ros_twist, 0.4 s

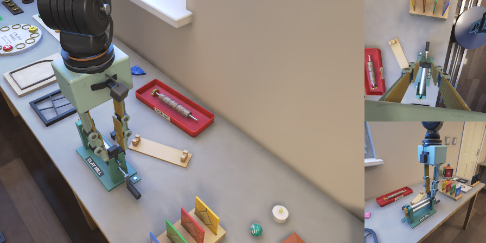R 568 367 141, 0 0 -100, -100 0 0, 41. Camera 390 -100 702, 45 53 -72, 76 -65 0

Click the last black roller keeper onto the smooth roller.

twist: {linear: {x: 0.000, y: 0.001, z: 0.020}, angular: {x: 0.00, y: 0.00, z: 0.00}}
gripper: {position: 0.044}
